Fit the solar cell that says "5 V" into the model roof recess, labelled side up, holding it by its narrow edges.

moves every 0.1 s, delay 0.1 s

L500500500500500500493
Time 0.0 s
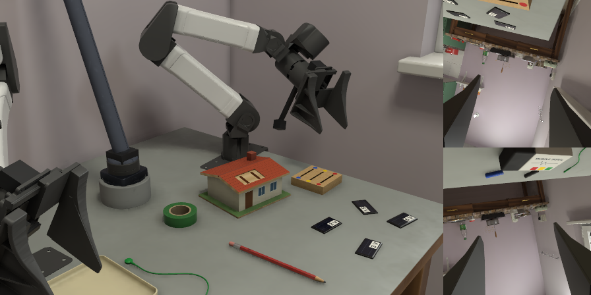C521 R463577356583549473529505596075 L560579491552542425580507559075

L501500496500499503500
L502501490500497508500
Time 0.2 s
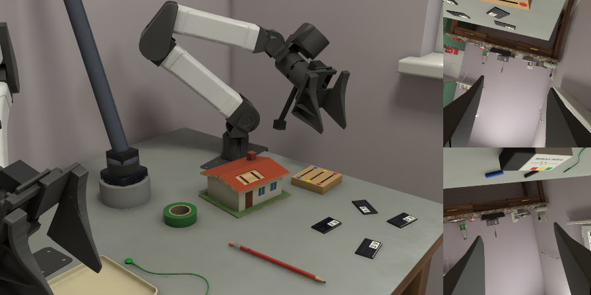C521 R463577356583549473529505596075 L560579491551542425580507559068

L504502483502494516500
L505505476503490524500
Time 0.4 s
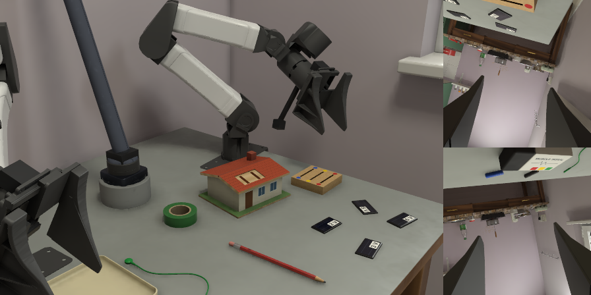C521 R463577356583549473529505596075 L560580488550546426578513561068

L506508472506485530500
L504512472508481532500
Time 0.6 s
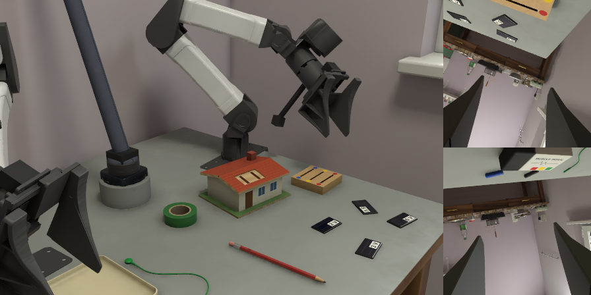C521 R463577356583549473529505596075 L561581483546556431570524567068

L504515472512479531500
L504514472515477527500
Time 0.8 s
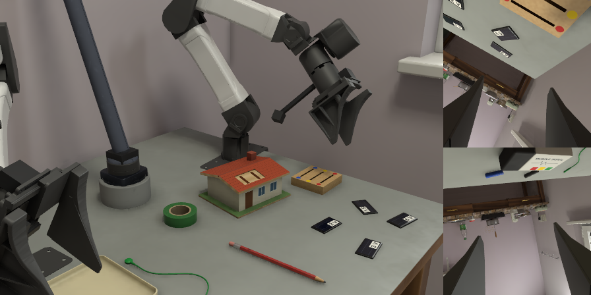C521 R463577356583549473529505596075 L562583478541570441554534577068

L505514472518474522500
L505515472520472516500
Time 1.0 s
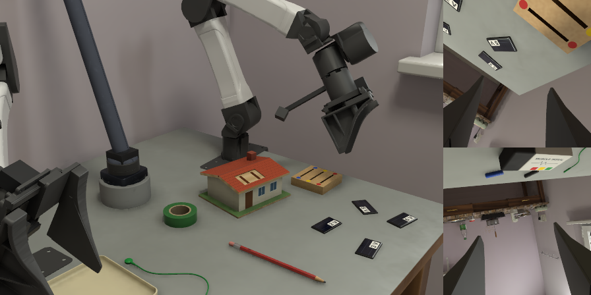C521 R463577356583549473529505596075 L563586472536582456534533588068

L504518471521472508500
L503519471520474500500
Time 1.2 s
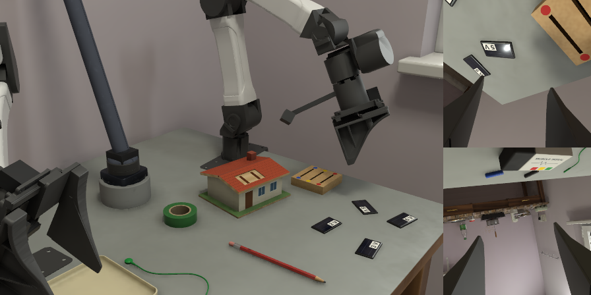C521 R463577356583549473529505596075 L564589467534590475513522597068

L502519472517477494500
L502518475512482490500
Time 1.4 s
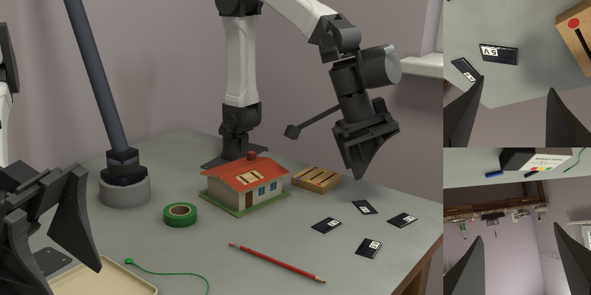C521 R463577356583549473529505596075 L565593461539592493496509600068

L502516481508488490500
L500514489505493493500
